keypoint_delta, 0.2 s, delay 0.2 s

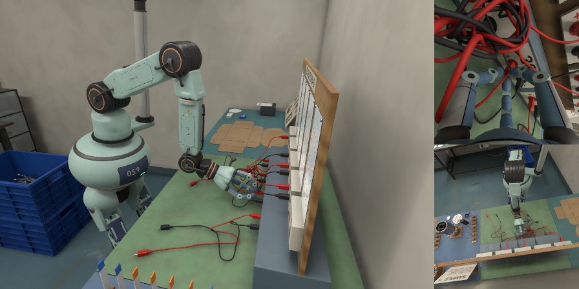R 126 510 743, 89 40 -20, 1 -45 -89, 13, tips 0 -15 146, 12 7 145, -12 7 145. Base. Camera 556, 0 40 92, 100 1 0

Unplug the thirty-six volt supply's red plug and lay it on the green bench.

R516499496499504506499498494t500498501i503501502m496502502 B500500500
